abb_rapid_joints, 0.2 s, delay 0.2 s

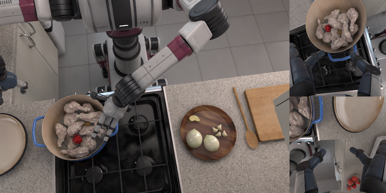R joints 153 79 55 117 -81 -112 119, 391 -460 228, 2 -20 -98, 9 -97 21, 64, tips 0 -42 145, 23 103 129, 0 40 147, -23 103 129. L joints 132 7 58 89 -36 -45 34, 518 -110 192, 5 -45 -89, -92 33 -21, 69, tips 0 44 145, 23 -102 129, 0 -43 146, -23 -98 133. Torso joints 220. Camera 792 0 1100, -34 5 -94, 14 99 0
T_ROB_R: MoveAbsJ [152.8,79.2,55.3,117.3,-81.1,-112.1,118.9], vmax, fine, tool0;
T_ROB_R: g_MoveTo 64.0;
T_ROB_R: Set_thumb [0.0,-41.6,144.7];
T_ROB_R: Set_index [23.0,102.7,129.1];
T_ROB_R: Set_middle [0.0,40.2,146.7];
T_ROB_R: Set_ring [-23.0,102.9,128.8];
T_ROB_L: MoveAbsJ [132.0,6.9,58.1,88.8,-36.2,-45.3,34.0], vmax, fine, tool0;
T_ROB_L: g_MoveTo 68.9;
T_ROB_L: Set_thumb [0.0,44.0,144.9];
T_ROB_L: Set_index [23.0,-102.4,129.4];
T_ROB_L: Set_middle [0.0,-42.7,146.4];
T_ROB_L: Set_ring [-23.0,-98.5,132.8];
Set_torso [219.9];

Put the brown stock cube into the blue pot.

T_ROB_R: g_MoveTo 64.7;
T_ROB_R: Set_thumb [0.0,-41.9,144.7];
T_ROB_R: Set_index [23.0,101.9,129.6];
T_ROB_R: Set_middle [0.0,40.5,146.8];
T_ROB_R: Set_ring [-23.0,102.1,128.6];
T_ROB_L: MoveAbsJ [134.4,15.3,57.7,94.6,-37.0,-48.0,31.9], vmax, fine, tool0;
T_ROB_L: g_MoveTo 69.8;
T_ROB_L: Set_thumb [0.0,44.7,144.9];
T_ROB_L: Set_index [23.0,-102.5,129.7];
T_ROB_L: Set_middle [0.0,-43.1,146.3];
T_ROB_L: Set_ring [-23.0,-102.6,128.7];
